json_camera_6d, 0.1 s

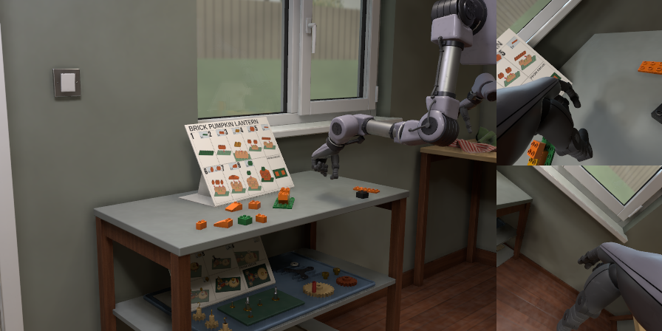R 896 -156 2378, 0 98 18, -64 -14 75, 96, tips 15 -12 123, 26 105 124, 5 106 125, -16 106 122, -40 102 103. L 281 46 1967, -1 98 18, 46 16 -87, 23, tips 16 -20 109, 23 -72 109, 5 -43 73, -11 -40 65, -27 -38 59. Base. Camera 477, 0 -98 -18
{"right": {"position": [0.896, -0.156, 2.378], "rotation": [-0.766, 0.116, -0.633, -0.643, -0.141, 0.752], "gripper": 0.096, "thumb": [0.015, -0.012, 0.123], "index": [0.026, 0.105, 0.124], "middle": [0.005, 0.106, 0.125], "ring": [-0.016, 0.106, 0.122], "little": [-0.040, 0.102, 0.103]}, "left": {"position": [0.281, 0.046, 1.967], "rotation": [0.890, -0.074, 0.450, 0.456, 0.164, -0.875], "gripper": 0.023, "thumb": [0.016, -0.020, 0.109], "index": [0.023, -0.072, 0.109], "middle": [0.005, -0.043, 0.073], "ring": [-0.011, -0.040, 0.065], "little": [-0.027, -0.038, 0.059]}, "base": [0.000, 0.000, 0.000]}

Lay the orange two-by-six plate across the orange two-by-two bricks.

{"right": {"position": [0.896, -0.156, 2.379], "rotation": [-0.766, 0.115, -0.633, -0.643, -0.142, 0.752], "gripper": 0.096, "thumb": [0.015, -0.012, 0.123], "index": [0.026, 0.105, 0.124], "middle": [0.005, 0.106, 0.125], "ring": [-0.016, 0.106, 0.122], "little": [-0.040, 0.102, 0.103]}, "left": {"position": [0.308, 0.047, 1.987], "rotation": [0.953, -0.057, 0.298, 0.303, 0.180, -0.936], "gripper": 0.025, "thumb": [0.015, -0.018, 0.108], "index": [0.023, -0.075, 0.109], "middle": [0.005, -0.043, 0.074], "ring": [-0.011, -0.040, 0.066], "little": [-0.027, -0.038, 0.060]}, "base": [0.000, 0.000, 0.000]}
